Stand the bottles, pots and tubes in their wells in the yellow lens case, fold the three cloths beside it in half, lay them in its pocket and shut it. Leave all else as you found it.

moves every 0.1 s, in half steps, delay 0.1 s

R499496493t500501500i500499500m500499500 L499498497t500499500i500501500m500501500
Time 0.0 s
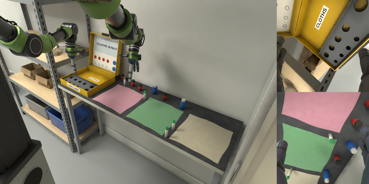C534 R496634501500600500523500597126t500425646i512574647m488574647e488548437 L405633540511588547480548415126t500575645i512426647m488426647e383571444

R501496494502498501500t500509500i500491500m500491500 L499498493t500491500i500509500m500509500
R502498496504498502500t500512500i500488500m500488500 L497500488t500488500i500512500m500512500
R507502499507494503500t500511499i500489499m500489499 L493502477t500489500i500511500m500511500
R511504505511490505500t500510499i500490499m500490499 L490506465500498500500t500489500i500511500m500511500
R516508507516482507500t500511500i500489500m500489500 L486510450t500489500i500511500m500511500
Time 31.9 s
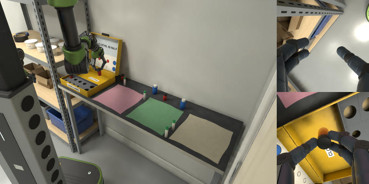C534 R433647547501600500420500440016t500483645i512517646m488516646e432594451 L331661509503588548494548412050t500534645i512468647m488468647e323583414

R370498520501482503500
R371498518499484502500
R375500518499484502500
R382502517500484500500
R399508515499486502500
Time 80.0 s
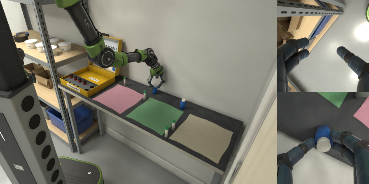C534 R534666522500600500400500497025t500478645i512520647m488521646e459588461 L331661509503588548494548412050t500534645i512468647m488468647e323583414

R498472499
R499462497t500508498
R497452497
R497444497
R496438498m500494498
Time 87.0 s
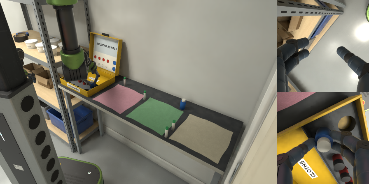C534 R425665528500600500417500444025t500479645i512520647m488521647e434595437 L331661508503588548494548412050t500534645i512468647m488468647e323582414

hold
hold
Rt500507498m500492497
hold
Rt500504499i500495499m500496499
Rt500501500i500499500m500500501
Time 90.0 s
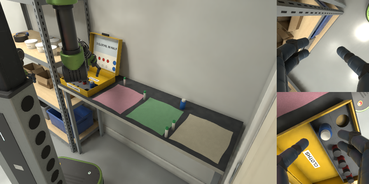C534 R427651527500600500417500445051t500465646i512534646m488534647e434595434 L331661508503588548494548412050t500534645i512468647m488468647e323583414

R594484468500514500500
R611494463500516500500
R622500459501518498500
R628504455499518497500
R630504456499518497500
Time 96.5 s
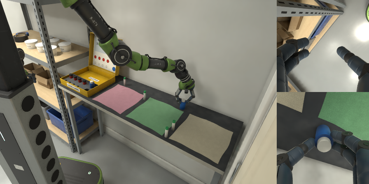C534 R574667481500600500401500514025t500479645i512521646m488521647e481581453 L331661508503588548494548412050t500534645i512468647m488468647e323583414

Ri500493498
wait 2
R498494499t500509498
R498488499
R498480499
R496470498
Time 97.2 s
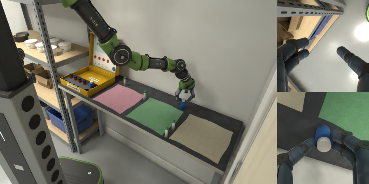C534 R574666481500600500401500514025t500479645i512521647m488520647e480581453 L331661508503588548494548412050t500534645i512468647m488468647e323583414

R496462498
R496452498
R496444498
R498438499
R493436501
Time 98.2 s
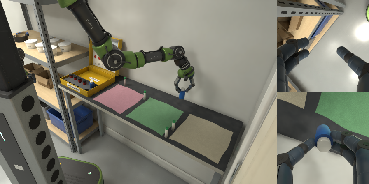C534 R569647482500600500401501513025t500479646i512521647m488520647e473585451 L331661508503588548494548412050t500534645i512468647m488468647e323583414

R395486523499492502500
R383492526499492502500
R375496529501492503500
R370498529502490501500
R370498531502490501500
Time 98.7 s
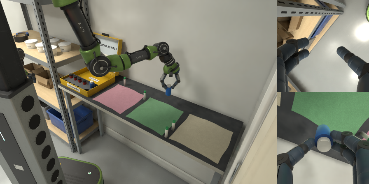C534 R547644487500600500400500508025t500479646i512521647m488520647e456592447 L331661508503588548494548412050t500534645i512468647m488468647e323583414

R369500528500490500500
R370500529500492500500
R369500528499492502500
R370500531501492503500
R370500529501490503500
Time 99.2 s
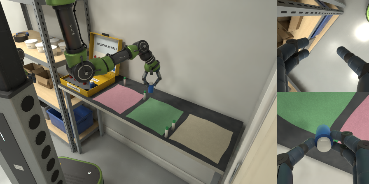C534 R521645493501600500400501501025t500479646i512521647m488520647e439595439 L331661508503588548494548412050t500534645i512468647m488468647e323583414

R370500529502490501500
R370500529500490500500
R370500529500490500500
R370500529499492502500
R372500530501492503500
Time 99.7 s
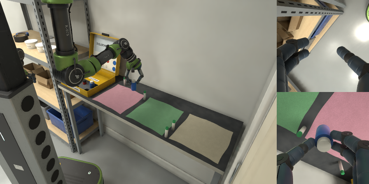C534 R495645499501600500400501494025t500479646i512521647m488520647e429595428 L331661508503588548494548412050t500534645i512468647m488468647e323583414

R371500531501492503500
R371500531501490503500
R371500531499490502500
R370500531499490502500
R370500531501490503500
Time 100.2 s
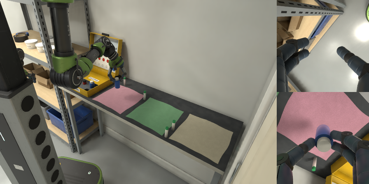C534 R469645505501600500401501488025t500479646i512521647m488520647e430594420 L331661508503588548494548412050t500534645i512468647m488468647e323583414

R370500531501490503500
R371502531501492503500
R371502531499492502500
R371502531499492502500
R376502531499490502500
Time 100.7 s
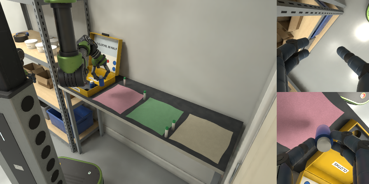C534 R443645511501600500402501482025t500479646i512521647m488520647e435594422 L331661508503588548494548412050t500534645i512468647m488468647e323583414

R382504528
R398508526501492503500
R414514520
R436520515499496502500
R456526511499496502500
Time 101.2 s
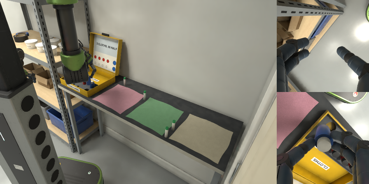C534 R421647517501600500403501477025t500479646i512521647m488520647e435595431 L331661508503588548494548412050t500534645i512468647m488468647e323583414

R475532506
R488536503
R496536500
R499534497
R501530498
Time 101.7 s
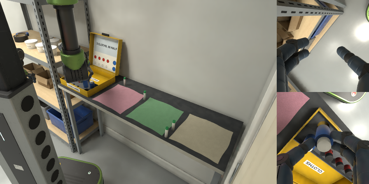C534 R417654518500600500403500475025t500479646i512521647m488520647e434595435 L331661508503588548494548412050t500534645i512468647m488468647e323583414

R501524498
R500518500
R501512498
hold
hold
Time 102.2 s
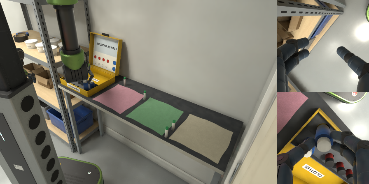C534 R417658518500600500403500475025t500479646i512521647m488520647e434595435 L331661508503588548494548412050t500534645i512468647m488468647e323583414

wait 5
R503500499
hold
hold
hold
hold
R498500499499500502500
R497502501
R499504502
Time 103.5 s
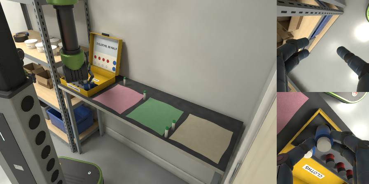C534 R417658518500600500403500475025t500479646i512521647m488520647e434595435 L331661508503588548494548412050t500534645i512468647m488468647e323583414

R500506500
R501508498
R501512498
R501514498
R501514498
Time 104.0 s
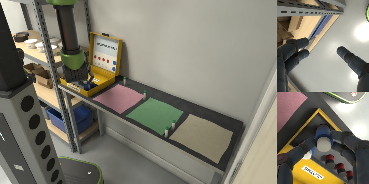C534 R417660518499600499403499475025t500479646i512521647m488520647e434595435 L331661508503588548494548412050t500534645i512468647m488468647e323583414

R500514500
R500514500
R500514500
R499512497
R499512497
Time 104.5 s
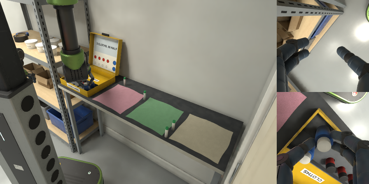C534 R417663518499600499403499475025t500479646i512521647m488520647e434595436 L331661508503588548494548412050t500534645i512468647m488468647e323583414

R501512498
R501510498
hold
R501498498
hold
hold
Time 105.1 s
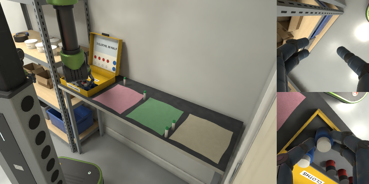C534 R417665518499600500403499475025t500479646i512521646m488520647e434595436 L331661508503588548494548412050t500534645i512468647m488468647e323582414

R500500500
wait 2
Rt500506498i500495498m500494498
Rt500502500i500499500m500498500
Rt500499500i500501500m500501500
Rt500498500i500502500m500502500
Rt500497500i500503500m500504500
Rt500496500i500505500m500505500
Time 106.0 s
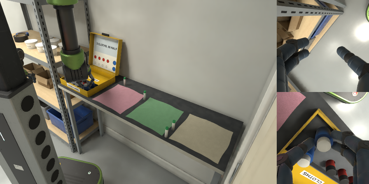C534 R417665518499600499403499475028t500477646i512523647m488522647e434595436 L331661508503588548494548412050t500534645i512468647m488468647e323583414

Rt500496500i500504500m500505500
Ri500502500
Rm500501499
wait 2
R501498498
R501496498
R501492498
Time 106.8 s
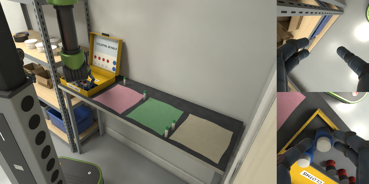C534 R417665518499600500403499475038t500472646i512527647m488527646e434595436 L331661508503588548494548412050t500534645i512468647m488468647e323583414

R501488498
R501480498
R501472498
R500462500
R502454501
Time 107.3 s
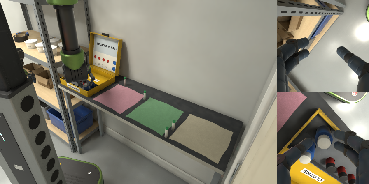C534 R417662518499600500403499475038t500472646i512527647m488527646e434595435 L331661508503588548494548412050t500534645i512468647m488468647e323583414

R511450505
R524450509500498500500
R542458519500496500500
R560466527500494500500
R580478537500492500500
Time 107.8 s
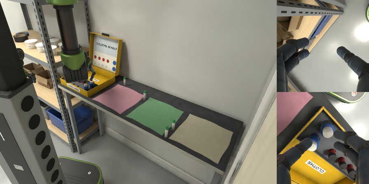C534 R420653519499600500403499474038t500472646i512527647m488527646e434595435 L331661508503588548494548412050t500534645i512468647m488468647e323583414

R596488544500492500500
R611496551501490498500
R620500555501490498500
R624502556501488498500
R626502557501488498500
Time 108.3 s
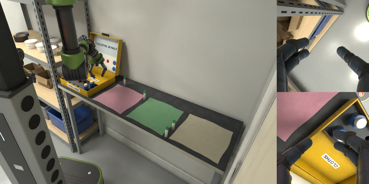C534 R439650529499600499405498469038t500472646i512527647m488527646e434595438 L331661508503588548494548412050t500534645i512468647m488468647e323583414

R626502557503488499500
R624502556503488497500
R618504554503488497500
R609508550502490496500
R595512543501492498500
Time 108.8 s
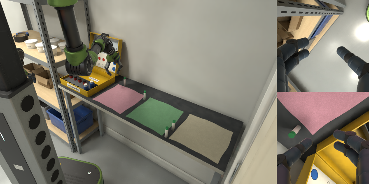C534 R464651541499600499408499461038t500472646i512527647m488527646e436594449 L331661508503588548494548412050t500534645i512468647m488468647e323583414

R576518535501492498500
R555524525
R537528515
R521534507
R510536502
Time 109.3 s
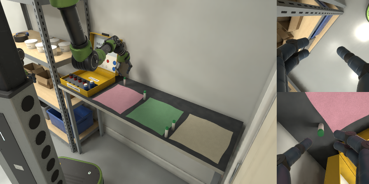C534 R479655548499600499410499456038t500472646i512527647m488527646e440592457 L331661509503588548494548412050t500534645i512468647m488468647e323583414

R503538499
R500534500
R498530499
R498524499
R499518497
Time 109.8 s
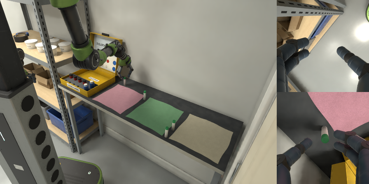C534 R481662548500600499410500456038t500472646i512527647m488527646e441592459 L331661509503588548494548412050t500534645i512468647m488468647e323583414

R499510497
hold
hold
hold
Rt500502500i500499500
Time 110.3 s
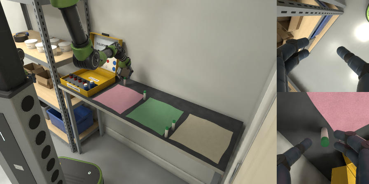C534 R480665548500600500410500456038t500472646i512527647m488527646e441592459 L331661509503588548494548412050t500534645i512468647m488468647e323582414

Rt500506500i500495500m500496500
hold
Rt500506500i500495500m500496500
Rt500506500i500495500m500496500
Rt500506500i500495500m500496500
Rt500506500i500495500m500496500
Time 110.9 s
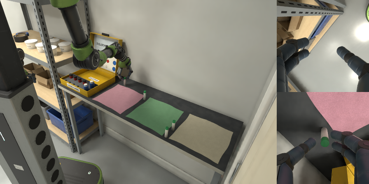C534 R480665548500600500410500456025t500480646i512521647m488522646e441592459 L331661509503588548494548412050t500534645i512468647m488468647e323583414

Rt500506500i500495500m500496500
Rt500506499i500495500m500496500
Rt500506499i500495500m500496500
Rt500505500i500495500m500496500
Rt500504500i500495500m500496500
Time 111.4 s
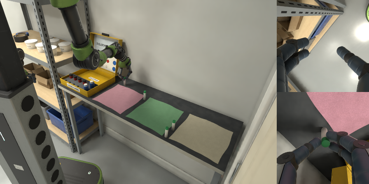C534 R480665548500600500410500456009t500489645i512514647m488516646e441592459 L331661509503588548494548412050t500534645i512468647m488468647e323583414

Rt500501500i500499500m500499500
Rt500504498i500497499m500497499
R499500497t500506497i500496498m500495498
Rt500506497
Rt500507497i500494498m500494498
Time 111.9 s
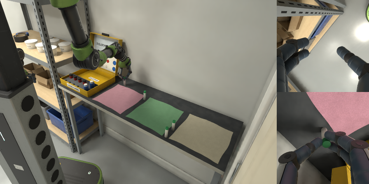C534 R480665548500600500410500456005t500491645i512511647m488515647e441592459 L331661509503588548494548412050t500534645i512468647m488468647e323583414

Ri500495498
Rt500506498
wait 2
R499494497
R499490497
R499482497
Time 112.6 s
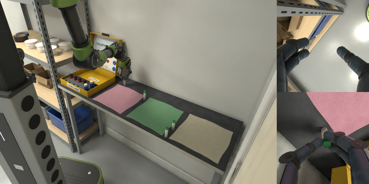C534 R480665548500600500410500456003t500492645i512510646m488515647e441592459 L331661509503588548494548412050t500534645i512468647m488468647e323583414

R501472498
R501462498
R501452498
R499444497
R496438498
